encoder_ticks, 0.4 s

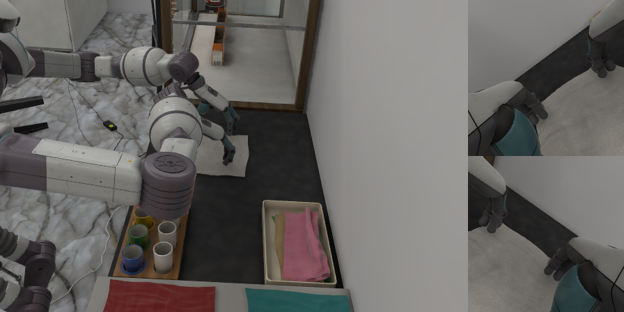R joints 113 20 -94 107 44 -92 100, 713 91 44, 1 0 -100, 98 -20 1, 88, tips 21 4 153, 30 112 154, 6 112 154. L joints 75 53 -42 108 54 -70 22, 764 263 44, 0 0 -100, -94 33 0, 88, tips 21 -4 153, 30 -112 155, 6 -112 154. Torso joints 386. Base. Camera 483 -1104 927, 21 79 -58, 97 -22 5
3336,2281,979,3269,2550,1004,3182,88,21,4,153,30,112,154,6,112,154,2899,2650,1571,3278,2663,1248,2297,88,21,-4,153,30,-112,155,6,-112,154,386,0,0,2048

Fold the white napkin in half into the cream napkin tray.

3326,2285,975,3276,2541,996,3197,88,21,4,153,30,112,154,6,112,154,2891,2646,1566,3278,2660,1258,2290,88,21,-4,153,30,-112,155,6,-113,154,386,0,0,2048
